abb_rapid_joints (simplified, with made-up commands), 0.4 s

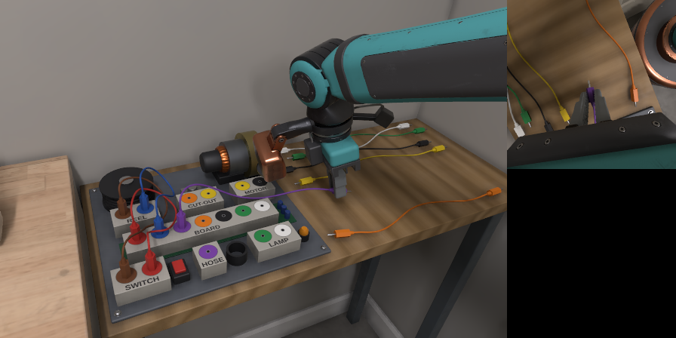R joints -21 -2 115 -15 72 -66, 576 135 35, 1 -26 -97, -100 -3 0, 13. Camera 52 408 461, 80 -18 -57, -18 -98 5
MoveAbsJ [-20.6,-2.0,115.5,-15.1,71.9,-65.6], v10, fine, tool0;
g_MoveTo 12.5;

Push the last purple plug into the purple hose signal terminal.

MoveAbsJ [-15.9,-8.7,114.8,12.3,69.5,-72.9], v300, fine, tool0;
g_MoveTo 0.0;
